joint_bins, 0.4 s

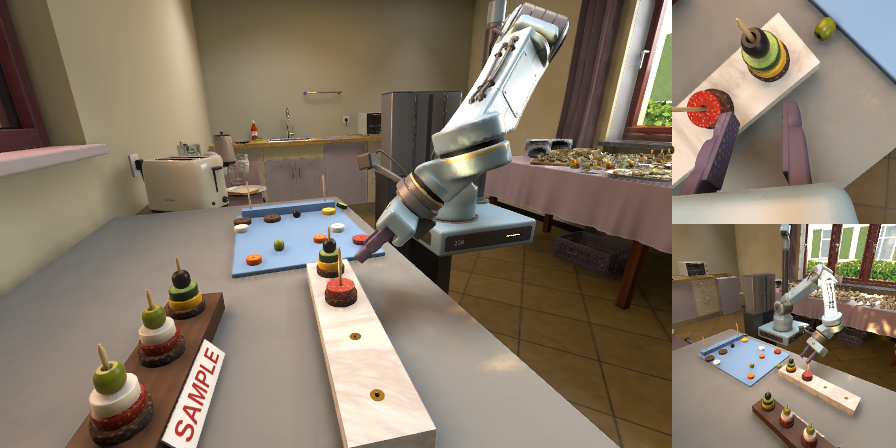R joints 11 48 -35 87 -38 59 -95, 475 -419 84, -37 -57 -74, -84 54 0, 40. Torso joints 483. Camera 903 -577 269, -92 22 -32, 24 97 -4

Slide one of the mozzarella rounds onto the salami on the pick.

120 115 110 174 135 118 155 144 128
